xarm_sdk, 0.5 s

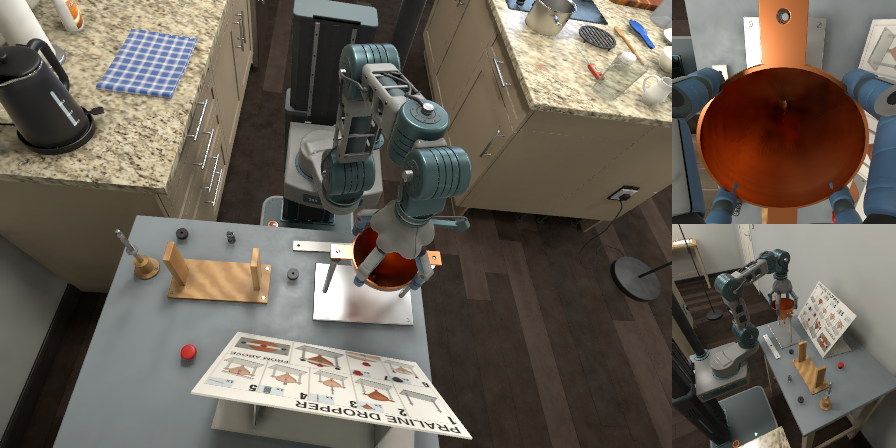R 473 118 232, 0 0 -100, 71 -71 0, 135, tips 0 -78 158, 77 0 158, 0 75 159, -76 0 158. Base. Camera 778 -68 846, -51 12 -85, 0 99 14
arm.set_servo_cartesian([473.4, 118.0, 232.3, -179.9, 0.0, 45.1])
arm.set_gripper_position(714)
arm.move_thumb(0.0, -78.3, 157.6)
arm.move_index(77.1, 0.0, 158.1)
arm.move_middle(0.0, 75.4, 158.5)
arm.move_ring(-76.5, 0.0, 158.2)
base.move(0.0, 0.0, 0.0)

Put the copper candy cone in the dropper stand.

arm.set_servo_cartesian([473.4, 117.5, 218.6, -179.9, 0.0, 45.1])
arm.set_gripper_position(636)
arm.move_thumb(0.0, -55.7, 158.9)
arm.move_index(42.1, 3.0, 158.1)
arm.move_middle(0.0, 41.6, 158.2)
arm.move_ring(-42.5, 3.0, 158.2)
base.move(0.2, 0.0, 0.0)
